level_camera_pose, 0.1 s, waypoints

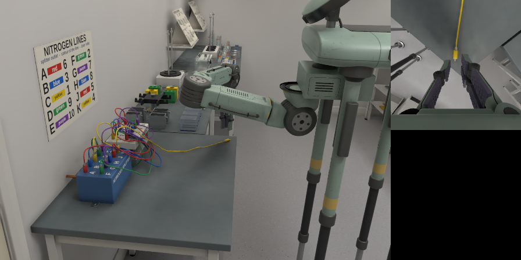R 149 600 1500, 1 100 1, -61 0 79, 22. Base. Camera 1443, 0 38 92, 100 -1 0
R537650625501600501439500579022 B500500500

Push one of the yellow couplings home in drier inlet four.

R537654625503600503439500579022 B500501500
